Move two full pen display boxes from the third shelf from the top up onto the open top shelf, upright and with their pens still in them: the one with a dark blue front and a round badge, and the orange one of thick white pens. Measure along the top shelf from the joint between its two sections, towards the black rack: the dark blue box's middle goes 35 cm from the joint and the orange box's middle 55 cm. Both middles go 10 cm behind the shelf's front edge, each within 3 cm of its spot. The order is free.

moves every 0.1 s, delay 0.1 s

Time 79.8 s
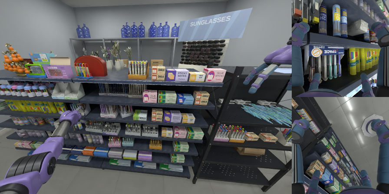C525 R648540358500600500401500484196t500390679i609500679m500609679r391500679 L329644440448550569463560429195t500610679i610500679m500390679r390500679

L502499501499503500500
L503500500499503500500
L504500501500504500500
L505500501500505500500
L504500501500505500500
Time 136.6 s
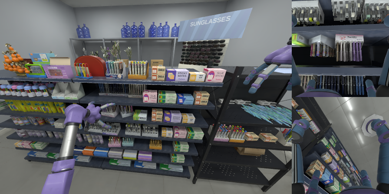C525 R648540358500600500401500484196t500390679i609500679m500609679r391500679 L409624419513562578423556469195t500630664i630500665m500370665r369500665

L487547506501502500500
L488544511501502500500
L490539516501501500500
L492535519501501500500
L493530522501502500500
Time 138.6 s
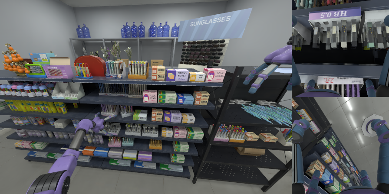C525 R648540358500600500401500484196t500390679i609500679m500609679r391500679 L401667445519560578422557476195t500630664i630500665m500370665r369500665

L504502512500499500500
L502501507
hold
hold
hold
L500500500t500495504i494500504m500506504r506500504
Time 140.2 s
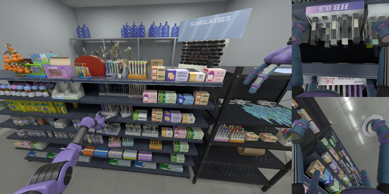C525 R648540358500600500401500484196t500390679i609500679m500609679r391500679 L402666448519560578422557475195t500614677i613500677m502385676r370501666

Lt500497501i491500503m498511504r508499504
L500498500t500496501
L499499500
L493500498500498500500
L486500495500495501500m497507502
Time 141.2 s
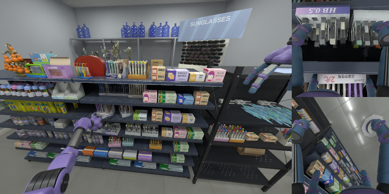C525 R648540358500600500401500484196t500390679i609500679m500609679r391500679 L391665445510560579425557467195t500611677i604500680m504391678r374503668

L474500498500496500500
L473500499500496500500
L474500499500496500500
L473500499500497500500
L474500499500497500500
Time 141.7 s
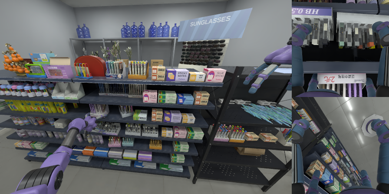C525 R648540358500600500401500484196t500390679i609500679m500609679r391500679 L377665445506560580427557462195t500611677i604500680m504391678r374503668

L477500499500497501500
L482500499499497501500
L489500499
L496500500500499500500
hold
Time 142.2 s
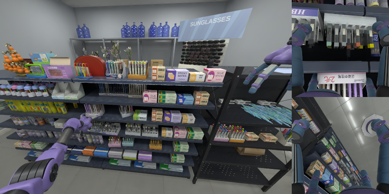C525 R648540358500600500401500484196t500390679i609500679m500609679r391500679 L368665444503560580428557459195t500611677i604500680m504391678r374503668

hold
hold
hold
hold
hold
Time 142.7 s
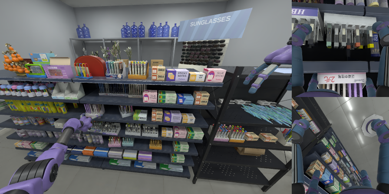C525 R648540358500600500401500484196t500390679i609500679m500609679r391500679 L368665444502560580428557460195t500611677i604500680m504391678r374503668

hold
hold
hold
hold
hold
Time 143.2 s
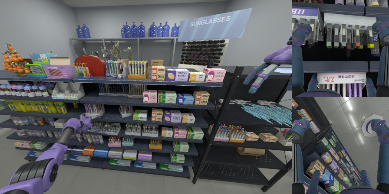C525 R648540358500600500401500484196t500390679i609500679m500609679r391500679 L368665444502560580428557459195t500611677i604500680m504391678r374503668

hold
hold
hold
hold
hold
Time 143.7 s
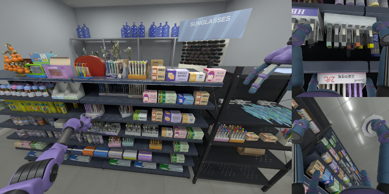C525 R648540358500600500401500484196t500390679i609500679m500609679r391500679 L368665444502560580428557459195t500611677i604500680m504391678r374503668

hold
hold
hold
hold
hold
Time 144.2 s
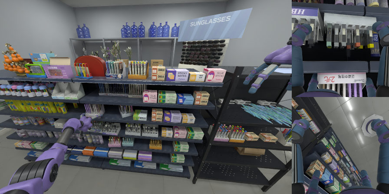C525 R648540358500600500401500484196t500390679i609500679m500609679r391500679 L368665444502560580428557459195t500611677i604500680m504391678r374503668

hold
hold
hold
hold
hold
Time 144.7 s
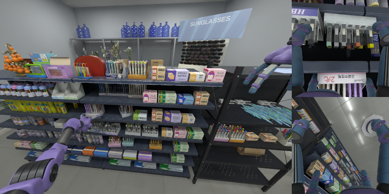C525 R648540358500600500401500484196t500390679i609500679m500609679r391500679 L368665444502560580428557459195t500611677i604500680m504391678r374503668

L500502500t500501500i501500500m496505502
L500503500t500506497i508500496m496497499r502497501
L500504500t500513492i519500490m496487492r499497499
L500505500t500517490i523500487m497482489r498497499
L500504500t500512492i518500489m498483489
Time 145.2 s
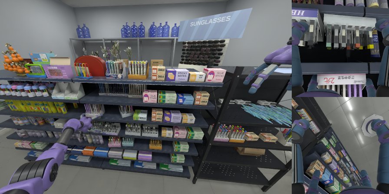C525 R648540358500600500401500484196t500390679i609500679m500609679r391500679 L368666444502560580428557460195t500620672i615500675m501383674r372501667

L501503499m499490493r499499500
L501502499m500496497r500499500
L500502497
L499500492m500501501r502499501
L499499485499499500500
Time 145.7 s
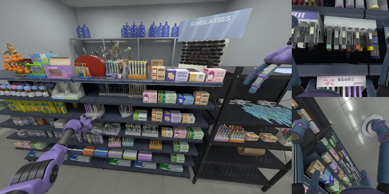C525 R648540358500600500401500484196t500390679i609500679m500609679r391500679 L368667443502560580428557459195t500629666i629500666m500371666r370500666

L499498480499498500500
L500496475499498500500
L508495473499498500500r500501500
L525494478499497500500
L542494485498496500500
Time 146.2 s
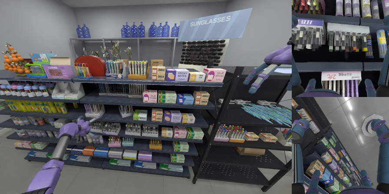C525 R648540358500600500401500484196t500390679i609500679m500609679r391500679 L370665431499562578430555455195t500629666i629500666m500372667r371500666

L551493490497496499500
L554493493497496499500
L555493494497496500500
L556493495497496500500
L555492495497496499500
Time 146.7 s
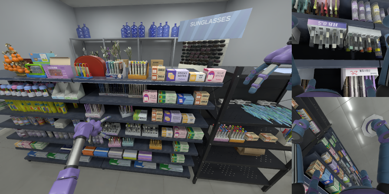C525 R648540358500600500401500484196t500390679i609500679m500609679r391500679 L397662425493566575434553447195t500629666i629500666m500372667r371500666

L555493496497496499500
L553493499497496500500
L550494503497496500500
L543496509498497500500
L537497514
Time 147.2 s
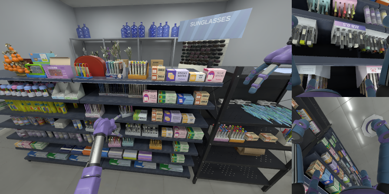C525 R648540358500600500401500484196t500390679i609500679m500609679r391500679 L424658424488570571439551439195t500629666i629500666m500372667r371500666

L530498518499501500500
L525499519499503500500
L520498517499503499500
L514498512500503499500
L507499505
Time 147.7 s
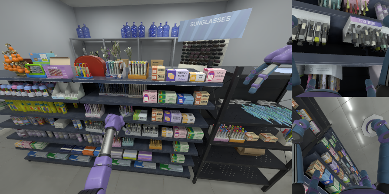C525 R648540358500600500401500484196t500390679i609500679m500609679r391500679 L438657433490571570438550440195t500629666i629500666m500372667r371500666

L502501501
L500500500500500500500
L500500500
hold
L499501502
L497503508500499500500
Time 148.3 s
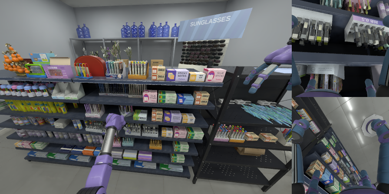C525 R648540358500600500401500484196t500390679i609500679m500609679r391500679 L439657434490571570437550441195t500629666i629500666m500372667r371500666

L496504513500497500500
L496504513500496500500
L496504512500496500500
L496503511500496500500
L495501508500496500500
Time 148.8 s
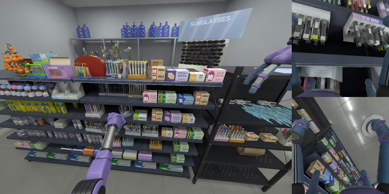C525 R648540358500600500401500484196t500390679i609500679m500609679r391500679 L437659440487571569440550438195t500629666i629500666m500372667r371500666

L490501503500497500500
L485501500500498500500
L482501497
L482500496
L481500495500499500500
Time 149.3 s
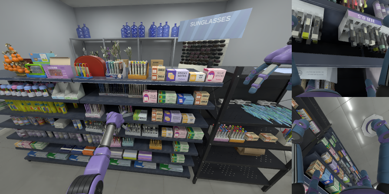C525 R648540358500600500401500484196t500390679i609500679m500609679r391500679 L431660441484571569443550435195t500629666i629500666m500371666r371500666

L480500495
L481501495
L482500495
L481500495
L481500496
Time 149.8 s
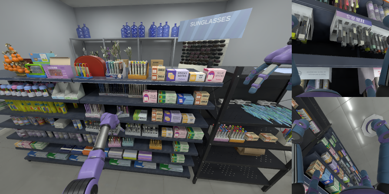C525 R648540358500600500401500484196t500390679i609500679m500609679r391500679 L421660439483571569444550434195t500629666i629500666m500371666r371500666

L480500496500499500500
L481501495
L483501495
L486500497m499502501
L493500499
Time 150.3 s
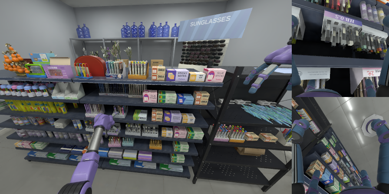C525 R648540358500600500401500484196t500390679i609500679m500609679r391500679 L411660436483571569444550434195t500629666i629500666m500370666r371500666

hold
hold
hold
L499504499m499502501
L497507498
L491506497500499500500
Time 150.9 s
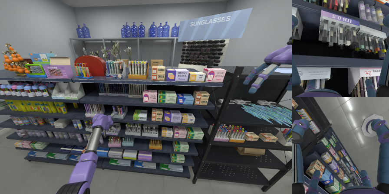C525 R648540358500600500401500484196t500390679i609500679m500609679r391500679 L409660436483571569444550434195t500629666i629500666m500371666r371500666

L485503496500498500500
L481502496m500505502
L481501496499498500500m500505503
L481501496499498500500m501505503
L482501496499498500500
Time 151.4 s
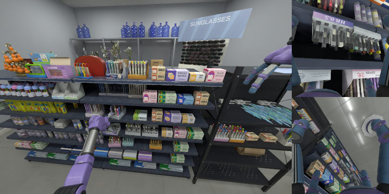C525 R648540358500600500401500484196t500390679i609500679m500609679r391500679 L402662434481571568446550433195t500629666i629500666m498370665r371500666

L481501495m501505503
L480501495500498501500m501506503
L480501496500498500500m500507504
L481501496499498500500
L482501496499498500500m500508504
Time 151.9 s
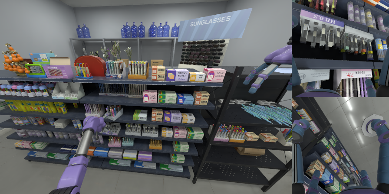C525 R648540358500600500401500484196t500390679i609500679m500609679r391500679 L392662432480570568447551432195t500629666i629500666m501369665r371500666

L485501496499498500500
L490502497
L496502499m500508504
L500502500499499501500m500507504
hold
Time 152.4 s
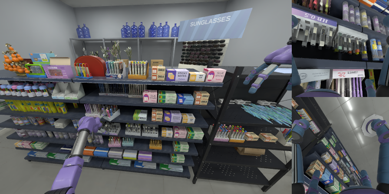C525 R648540358500600500401500484196t500390679i609500679m500609679r391500679 L386661430479570568449551431195t500629666i629500666m500371666r371500666

hold
hold
Lm500507505
hold
L500499501499501500500
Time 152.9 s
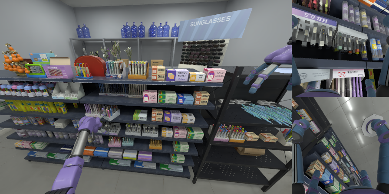C525 R648540358500600500401500484196t500390679i609500679m500609679r391500679 L386661430478570568449551431195t500629666i629500666m500371666r371500666

L500494501499502500500
L498491496498502500500
L496491487m500504502
L495494480499501500500m500501500
L496497476498500500500m500496497
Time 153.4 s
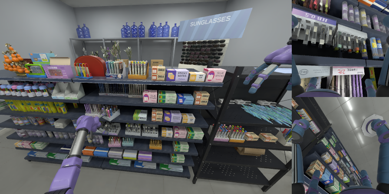C525 R648540358500600500401500484196t500390679i609500679m500609679r391500679 L385658428480571568447550432195t500629666i629500666m500377670r371500666

L508498475498499499500m500494496
L525499474498497499500
L537500475498495499500
L542500476498495499500
L542502487498495499500
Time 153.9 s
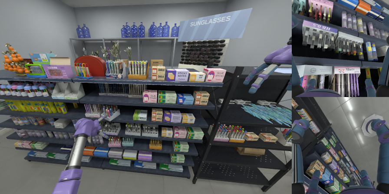C525 R648540358500600500401500484196t500390679i609500679m500609679r391500679 L393657414478573565450549428195t500629666i629500666m500372667r371500666

L540504505498494500500
L536506521498494500500
L531507529498494499500
L528506532498494499500
L527506533499495499500
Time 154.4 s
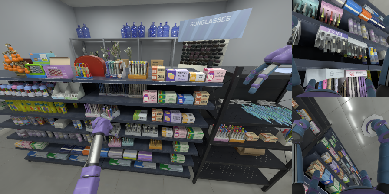C525 R648540358500600500401500484196t500390679i609500679m500609679r391500679 L412660417473576560458547422195t500629666i629500666m500372666r371500666

L521505530499495499500
L510503525499496499500
L501501519499497499500
L497501514
L495500512500499500500
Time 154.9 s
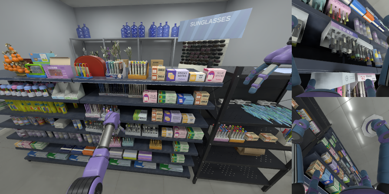C525 R648540358500600500401500484196t500390679i609500679m500609679r391500679 L420663432469578555466545417195t500629666i629500666m500372666r371500666

L493500511500499500500
L493500511
L493499511500499500500m499500500
L494499511
L494500511500499499500m498500500
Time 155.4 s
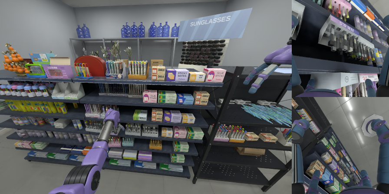C525 R648540358500600500401500484196t500390679i609500679m500609679r391500679 L417663438467578554467544416195t500629666i629500666m501371666r371500666

L496500507
hold
L499500500m498500501
hold
L499500501500499500500
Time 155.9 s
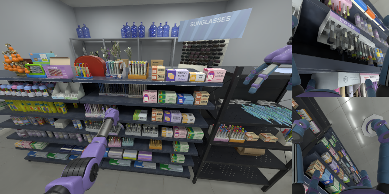C525 R648540358500600500401500484196t500390679i609500679m500609679r391500679 L415663441468578554468544416195t500629666i629500666m500371666r371500666

hold
Lm498502501
L500500499
L503498494501501500500
L506495487501503500500
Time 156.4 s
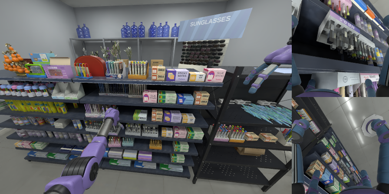C525 R648540358500600500401500484196t500390679i609500679m500609679r391500679 L415663441467578553468544416195t500629666i629500666m500371667r371500666

L505494478501505500500m500501500
L501493472502507501500m501500499
L495493467502508501500
L490492464502509501500m501499499
L488491463502510501500
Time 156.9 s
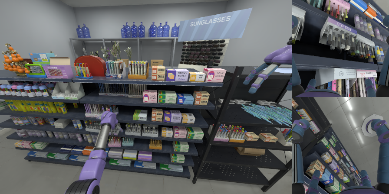C525 R648540358500600500401500484196t500390679i609500679m500609679r391500679 L416659429472576559459546421195t500629666i629500666m499372666r371500666

L487492462502510501500
L484493463502510500500
L479496463501510500500
L471499466501511501500
L465503468501511500500
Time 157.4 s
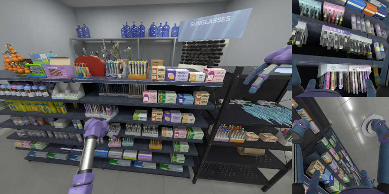C525 R648540358500600500401500484196t500390679i609500679m500609679r391500679 L409654409483573566445549432195t500629666i629500666m500372666r371500666

L462506470501511500500
L462506472502510500500
L470504478501508499500
L479503484500506499500
L489502492
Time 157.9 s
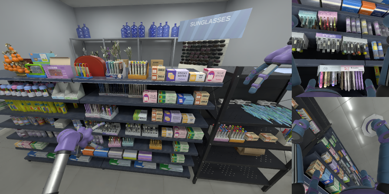C525 R648540358500600500401500484196t500390679i609500679m500609679r391500679 L391656394495571570433550445195t500629666i629500666m500372666r371500666

L495501497500501500500
hold
hold
hold
hold
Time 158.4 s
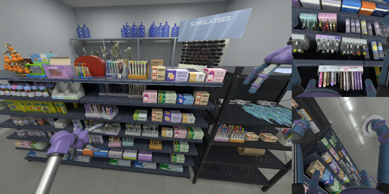C525 R648540358500600500401500484196t500390679i609500679m500609679r391500679 L388657392497571570432550447195t500629666i629500666m500372666r371500666

hold
hold
hold
hold
hold
